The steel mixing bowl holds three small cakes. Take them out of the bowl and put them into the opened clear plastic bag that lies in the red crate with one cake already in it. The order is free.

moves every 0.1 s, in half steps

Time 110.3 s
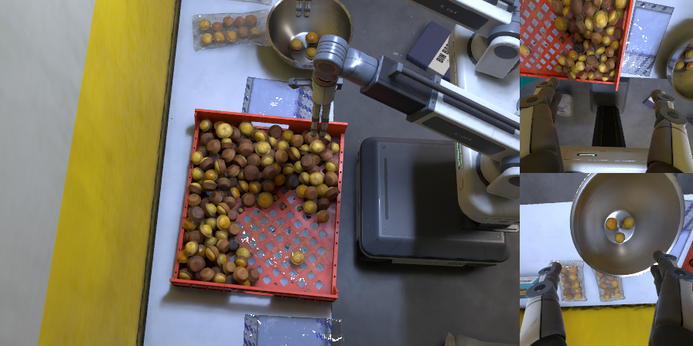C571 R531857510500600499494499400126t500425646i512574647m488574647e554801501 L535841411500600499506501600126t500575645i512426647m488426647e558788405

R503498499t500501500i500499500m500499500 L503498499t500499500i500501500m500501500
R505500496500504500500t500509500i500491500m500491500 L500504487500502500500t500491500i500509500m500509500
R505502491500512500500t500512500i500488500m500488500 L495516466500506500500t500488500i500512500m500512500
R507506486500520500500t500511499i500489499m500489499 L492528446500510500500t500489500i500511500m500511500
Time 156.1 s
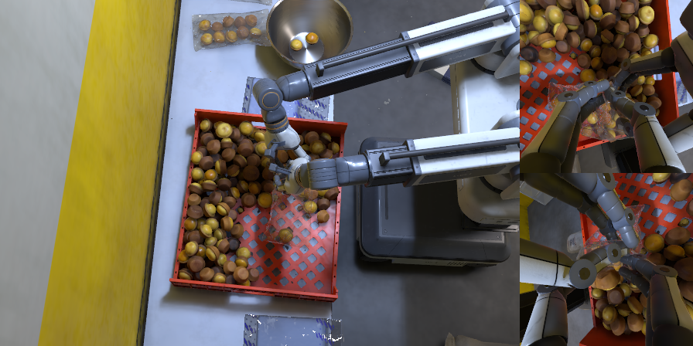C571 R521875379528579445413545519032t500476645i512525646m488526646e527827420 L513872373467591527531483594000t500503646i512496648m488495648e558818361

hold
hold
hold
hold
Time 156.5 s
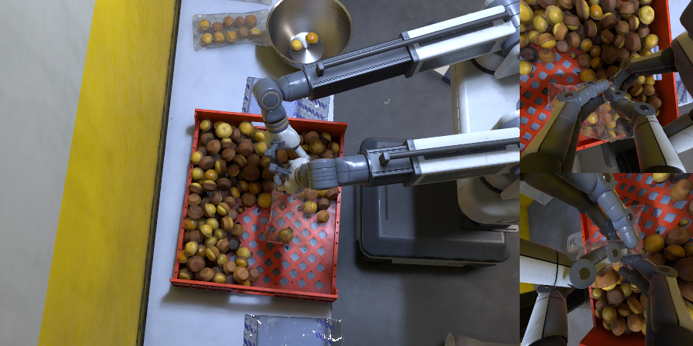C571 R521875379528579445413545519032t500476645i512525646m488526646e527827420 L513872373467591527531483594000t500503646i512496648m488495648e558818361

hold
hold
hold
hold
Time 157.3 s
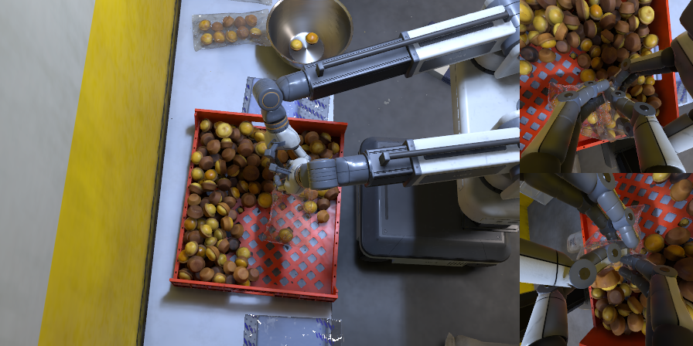C571 R521875379528579445413545519032t500476645i512525646m488526646e527827420 L513872373467591527531483594000t500503646i512496648m488495648e558818361

hold
hold
hold
hold
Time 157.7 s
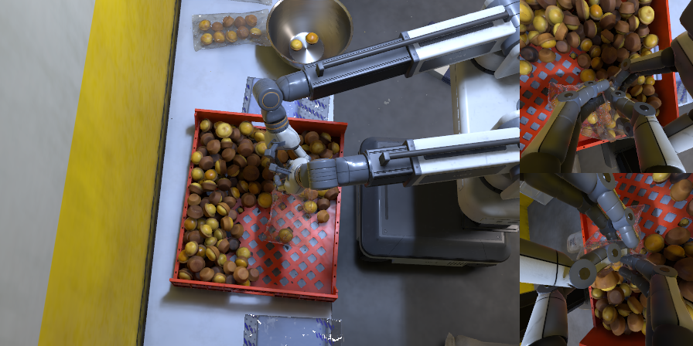C571 R521875379528579445413545519032t500476645i512525646m488526646e527827420 L513872373467591527531483594000t500503646i512496648m488495648e558818361

hold
hold
hold
hold
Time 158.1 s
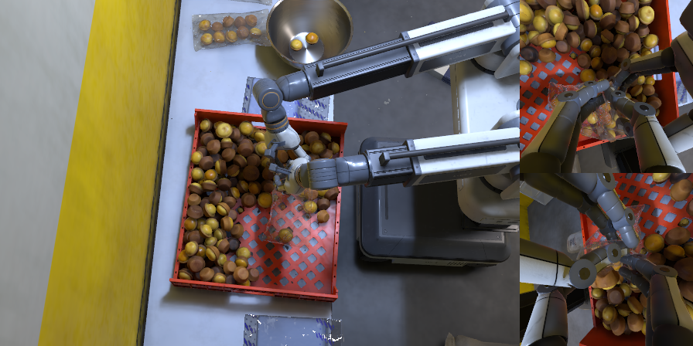C571 R521875379528579445413545519032t500476645i512525646m488526646e527827420 L513872373467591527531483594000t500503646i512496648m488495648e558818361

hold
hold
hold
hold
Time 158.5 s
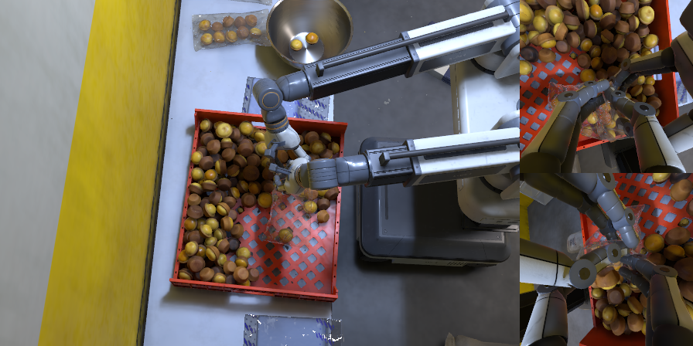C571 R521875379528579445413545519032t500476645i512525646m488526646e527827420 L513872373467591527531483594000t500503646i512496648m488495648e558818361

hold
hold
hold
hold
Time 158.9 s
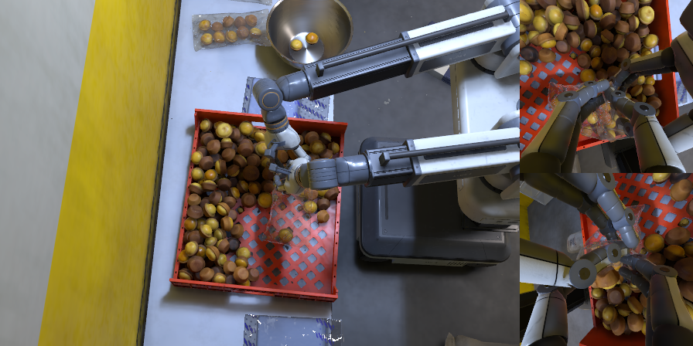C571 R521875379528579445413545519032t500476645i512525646m488526646e527827420 L513872373467591527531483594000t500503646i512496648m488495648e558818361

hold
hold
hold
hold
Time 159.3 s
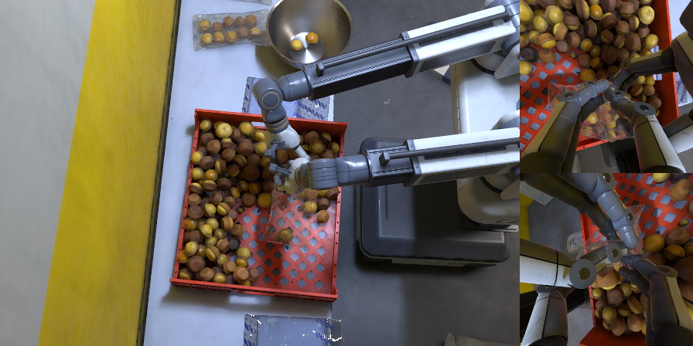C571 R521875379528579445413545519032t500476645i512525646m488526646e527827420 L513872373467591527531483594000t500503646i512496648m488495648e558818361

hold
hold
hold
hold
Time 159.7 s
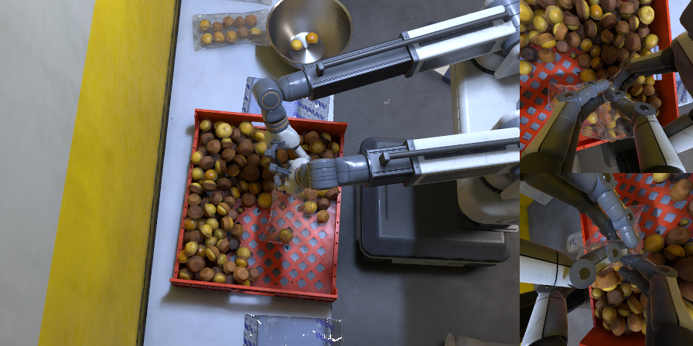C571 R521875379528579445413545519032t500476645i512525646m488526646e527827420 L513872373467591527531483594000t500503646i512496648m488495648e558818361

hold
hold
hold
hold
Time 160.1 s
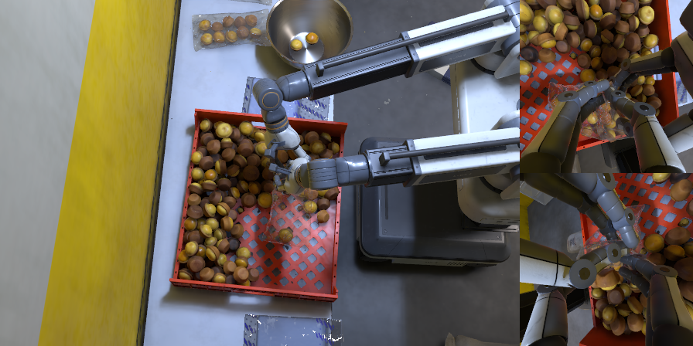C571 R521875379528579445413545519032t500476645i512525646m488526646e527827420 L513872373467591527531483594000t500503646i512496648m488495648e558818361

R498506508495500497500 L498506508495500497500
R496516516488500496500 L495514518489500494500
R493522521485500494500 L492520523485500494500
R493524521486500493500 L492520523483500493500
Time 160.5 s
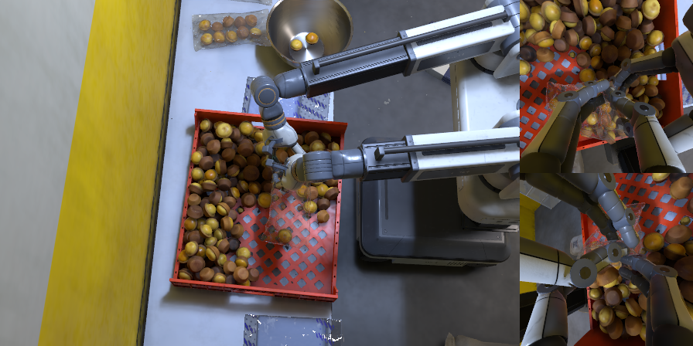C571 R520878382530574440414548516032t500476645i512525646m488526646e525832425 L512875376470593521530488595000t500503646i512496648m488495648e555820366

R492526520486500493500 L492522523484500492500
R494526520483500493500 L492522523486500493500
R494526520483500493500 L492524520485500494500
R495526518486500493500 L494524520483500493500
